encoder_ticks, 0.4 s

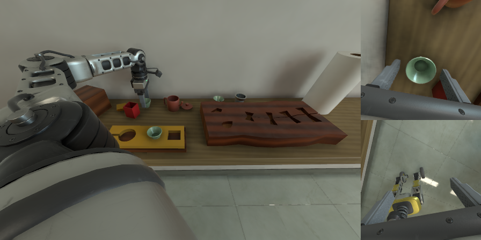R joints -12 139 47 97 143 -104 41, 328 -236 378, 0 0 -100, 0 -100 0, 110. L joints 98 95 -103 79 -90 86 -55, 317 616 38, 0 0 -100, -63 -78 0, 78. Torso joints 481. Base. Head 50 41. Camera 94 65 401, 48 58 -66, 77 -64 0
1917,3631,2584,3151,3676,866,2509,110,3168,3126,878,2948,1028,3021,1428,78,481,0,0,2048,2620,2518

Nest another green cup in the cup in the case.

1917,3631,2584,3151,3676,866,2509,110,3168,3127,878,2949,1028,3021,1428,43,481,0,0,2048,2621,2516
